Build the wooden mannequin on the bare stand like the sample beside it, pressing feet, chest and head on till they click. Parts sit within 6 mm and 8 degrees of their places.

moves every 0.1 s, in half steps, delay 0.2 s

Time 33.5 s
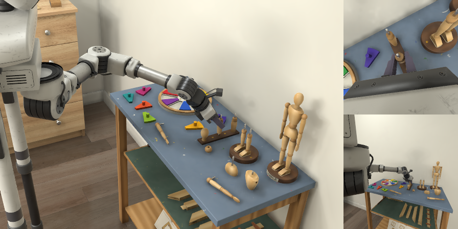C532 R558731607563576516524500403022e436675628

R513452442501498502500
R518444427501498502500
R522440420e550458476
R521440419
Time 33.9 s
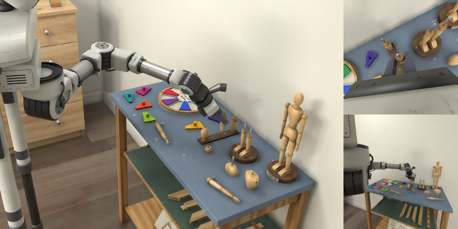C532 R560721598562576517526501403022e440670627

R520442417
R518448422
R515454434
R511468456499502498500
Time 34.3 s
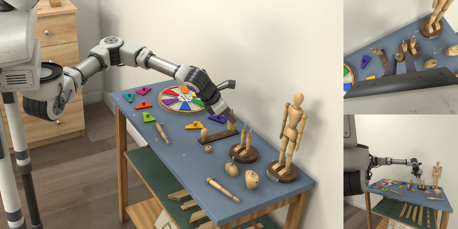C532 R564709581562576517526501403022e451663621

R508480474
R506492489
R504496494
hold
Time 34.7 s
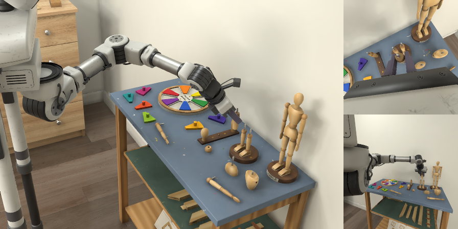C532 R566703572563576517525500403022e456659617

R502498499
hold
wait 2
R520500506
R542502510
